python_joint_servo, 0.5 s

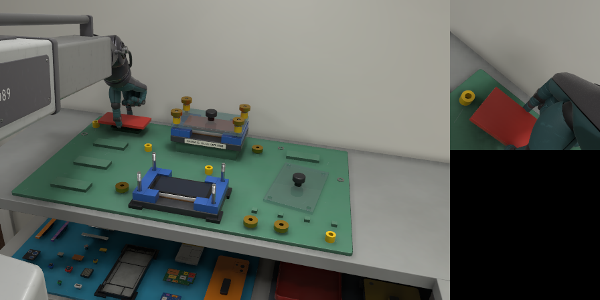R joints 4 78 287 -10 -42 16, 909 -64 49, 0 0 -100, 97 -26 0, 29, tips 15 11 122, 15 79 123, 7 32 70, -8 28 65, -17 31 57. Torso joints 710. Base. Camera -166 -246 536, 88 -7 -47, -5 -100 5
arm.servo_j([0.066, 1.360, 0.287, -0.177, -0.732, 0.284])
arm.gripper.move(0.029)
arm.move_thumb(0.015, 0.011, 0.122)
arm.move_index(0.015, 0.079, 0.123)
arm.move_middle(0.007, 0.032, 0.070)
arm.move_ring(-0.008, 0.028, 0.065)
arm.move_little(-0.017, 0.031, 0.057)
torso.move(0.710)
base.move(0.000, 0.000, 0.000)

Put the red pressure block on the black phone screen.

arm.servo_j([0.092, 1.404, 0.250, -0.146, -0.783, 0.234])
arm.gripper.move(0.014)
arm.move_thumb(0.015, 0.022, 0.120)
arm.move_index(0.016, 0.064, 0.122)
arm.move_ring(-0.008, 0.028, 0.063)
arm.move_little(-0.016, 0.031, 0.057)
